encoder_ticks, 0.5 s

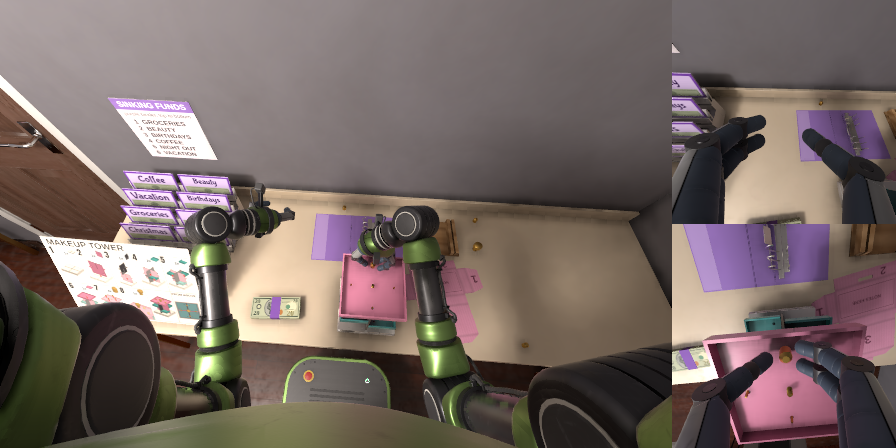R joints -14 -4 118 38 -101 116, 411 -74 228, 0 -3 -100, 0 -100 3, 24, tips 0 -21 145, 12 20 146, -12 20 147. L joints 12 -11 126 51 -87 66, 520 200 301, 70 -6 -71, -9 -100 0, 40, tips 0 29 146, 12 -28 147, -12 -28 147. Torso joints 762. Base. Camera 99 5 971, 50 4 -87, 7 -100 0
1886,2004,3394,2476,901,3366,24,0,-21,145,12,20,146,-12,20,147,2189,1928,3479,2626,1063,2798,40,0,29,146,12,-28,147,-12,-28,147,762,0,0,2048

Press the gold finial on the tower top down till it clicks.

1944,2001,3422,2517,857,3347,24,0,-21,145,12,21,146,-12,20,147,2189,1928,3479,2626,1063,2798,40,0,28,145,12,-27,147,-12,-27,147,762,0,0,2048
